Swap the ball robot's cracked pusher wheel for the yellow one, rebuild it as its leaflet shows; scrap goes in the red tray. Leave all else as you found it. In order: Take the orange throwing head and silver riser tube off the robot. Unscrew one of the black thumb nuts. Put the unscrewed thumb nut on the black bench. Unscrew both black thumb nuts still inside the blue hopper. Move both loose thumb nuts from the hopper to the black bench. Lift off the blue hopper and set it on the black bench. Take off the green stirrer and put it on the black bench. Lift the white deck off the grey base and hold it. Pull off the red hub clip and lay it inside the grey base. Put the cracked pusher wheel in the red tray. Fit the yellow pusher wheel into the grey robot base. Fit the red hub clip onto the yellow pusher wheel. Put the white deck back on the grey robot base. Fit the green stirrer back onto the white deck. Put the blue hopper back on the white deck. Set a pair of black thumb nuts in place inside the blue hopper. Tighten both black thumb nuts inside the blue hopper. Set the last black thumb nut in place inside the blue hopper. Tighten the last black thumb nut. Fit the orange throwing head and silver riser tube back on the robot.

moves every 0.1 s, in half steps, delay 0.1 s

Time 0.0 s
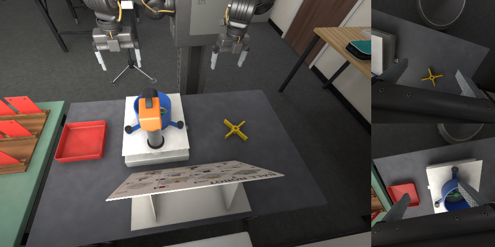C554 R448599381500600500598500522110e412510431 L548609403500600500598500522110e593503435

hold
R500494500 L500494500
R500480500e500482500 L500480500e500482500
R500462500e500462500 L500462500e502462501
R501446503e500448500 L500446500e501448503
R501444503e501448503 L501444503e501448504
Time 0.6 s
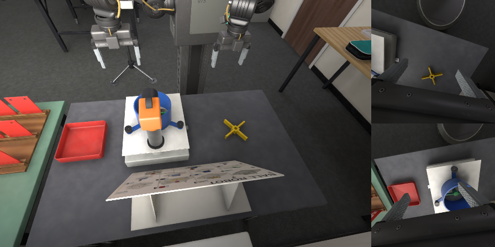C554 R448596381500600500598500522110e412506431 L548606402500600500598500522110e593499436

R500444500e501450503 L500444500e501448504
R500456500e501454498 L500456500e499454497
R500474500e498466495 L500474500e498468493
hold
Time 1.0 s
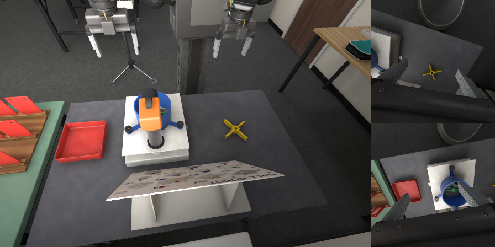C554 R448586381500600500598500522110e413497431 L548595403500600500598500522110e593490436

hold
hold
hold
hold
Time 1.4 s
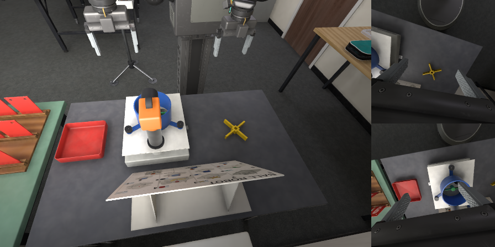C554 R448585381500600500598500522110e412495431 L548595403500600500598500522110e593488435

L505496491498496499478
L510494478496490499500
L517486457491478497500
L525482441489470494500
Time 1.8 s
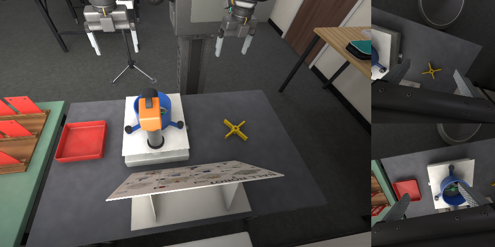C554 R448585381500600500598500522110e412495431 L549594402500600500597500523100e593488435

L531476428486464493500
L533476424485462495500
L534474421482462496500e499508489
L533476423480462495500e501512484
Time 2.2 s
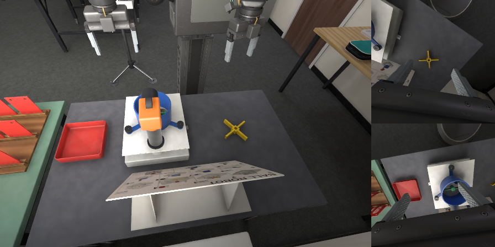C554 R448585381500600500598500522110e412495431 L554590389505600491589499545088e592488435

L533476423480462495500
L533476423480462497500e500516481
L534474421479462499500e503520478
L533474423479462499500e502522477
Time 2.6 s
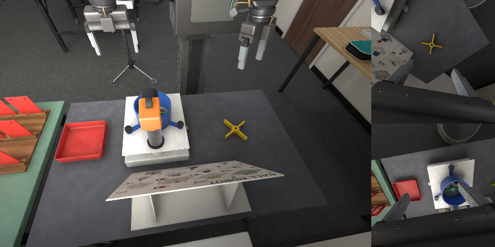C554 R448585381500600500598500522110e412495431 L560585374511598481575504566088e592491432

L533474423478462501500e500524475
L533474423478464501500e498526474
L531476424480466504500e498526474
L531478430480468502500e498528474
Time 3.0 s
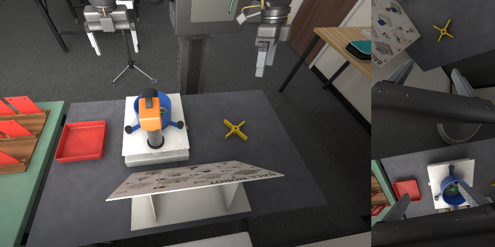C554 R448585381500600500598500522110e412495431 L567580359516595472557515581088e593495427

L523482447484474503500e499524478
L516488465488476504500
L508492482484450516500
L502496494479416531500
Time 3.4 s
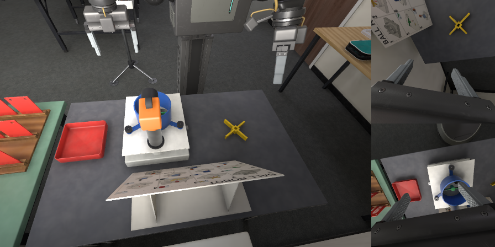C554 R448585381500600500598500522110e412495431 L571577348520592466541524588088e593500423

L500498500475392542500
L500500500474386544500e515516486
L501500498474384544500
L499500502474384544500e504506495
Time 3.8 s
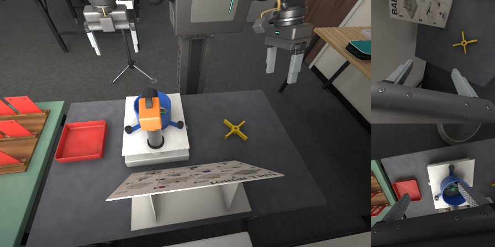C554 R448585381500600500598500522110e412495431 L572576347520591465476540589088e595503420

L499500502474386544500e503504497
L499500502474384546500e502498501
L500500500474384546500e500500500
L502500501474384546500e501502498
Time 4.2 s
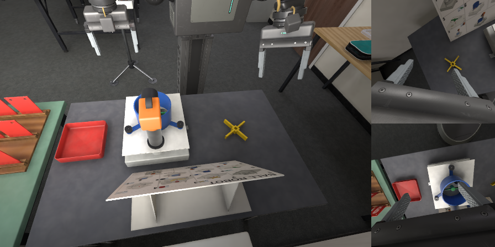C554 R448585381500600500598500522110e412495431 L571577347520591465419536547088e596504419

L502500501474384544500e500502500
L500500500477392543500e497498501
L500498500484428528500
hold
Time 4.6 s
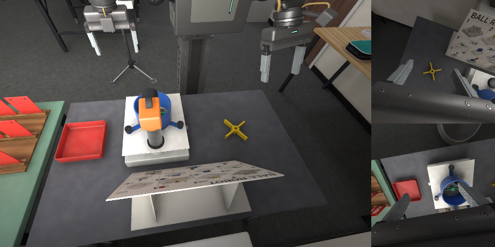C554 R448585381500600500598500522110e412495431 L571577347520591464407506463088e596504419

hold
L500500500500500500500
hold
hold
B500500498
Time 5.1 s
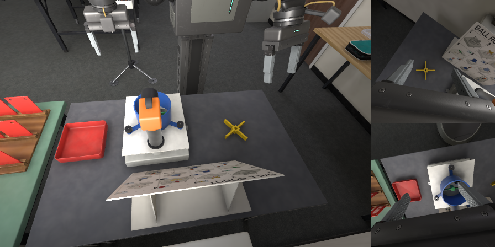C554 R448585381500600500598500522110e412495431 L571577347520591464413500450088e596504419

B500500493
B500500485
B500500476
R497500501 L497500501 B500500467
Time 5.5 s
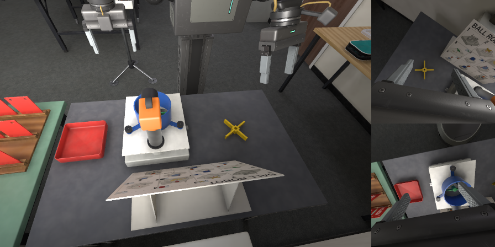C554 R445585383500600500598500519110e411495433 L568577346519591464412499453088e594504418

B500500459
R497500503 L497500501 B500500452
B500500445
L498500499 B500500438
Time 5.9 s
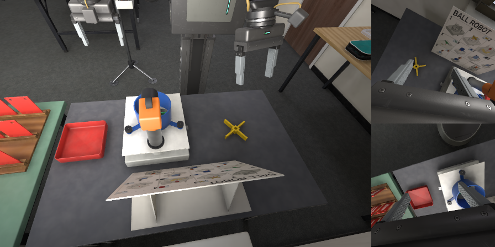C554 R432585394500600500600500507110e405495446 L549577342514591462407500464088e585504412

R497500501 B500500434
B500500428
L499498502 B500500423
B500500419
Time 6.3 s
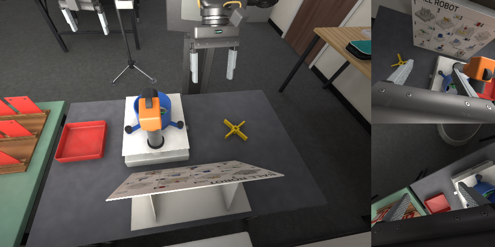C554 R413585415500600500599500488110e397495470 L518577341507591460402500482088e568504402

L499498502 B500500415
B500500414
B500500412
B500500411
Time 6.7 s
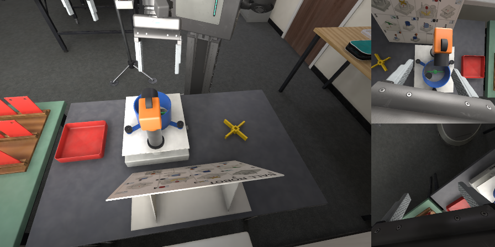C554 R397585445500600500593500464110e395495502 L481577349497591459400500506088e544504396

B500500412
B500500412
B500500415
B500500417
